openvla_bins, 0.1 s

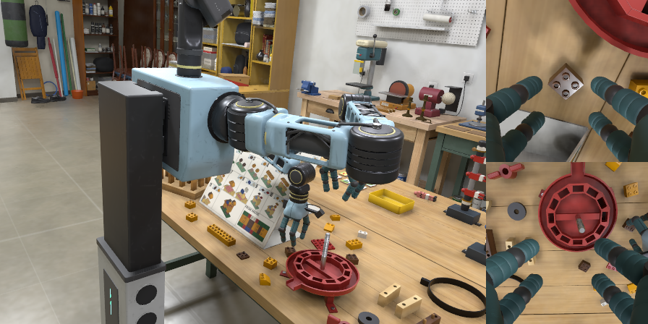R 259 74 1066, -8 94 33, -60 -31 74, 47, tips 19 -31 131, 19 31 131, -19 31 131, -19 -31 131. L 165 246 1322, -8 94 33, -58 23 -78, 41, tips 19 28 131, 19 -29 131, -19 -29 131, -19 29 131. Base. Camera 1501, 7 -94 -33

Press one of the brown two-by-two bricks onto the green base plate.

128 128 128 128 128 128 108 128 128 128 128 128 128 128 128 128 128 128 128 127 135 130 128 128 128 74 128 125 128 128 130 128 128 130 128 128 126 128 128 128 128
